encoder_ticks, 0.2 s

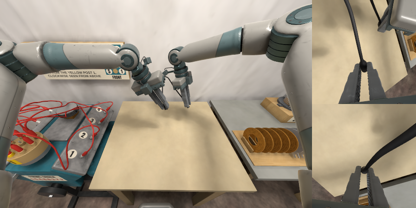R joints 118 19 -124 88 119 -90 2, 599 -179 184, -21 -30 -93, 81 -59 1, 14. L joints 107 30 -93 115 106 -58 74, 520 -41 240, 4 -51 -86, -20 -85 49, 14. Torso joints 657. Base. Head 0 40. Camera 142 0 572, 76 0 -65, 0 -100 0
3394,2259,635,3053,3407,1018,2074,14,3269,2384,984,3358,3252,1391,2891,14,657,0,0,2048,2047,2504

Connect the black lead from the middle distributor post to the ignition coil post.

3485,2367,697,3161,3423,1145,2195,0,3370,2436,984,3399,3180,1310,2799,0,657,0,0,2048,2048,2503
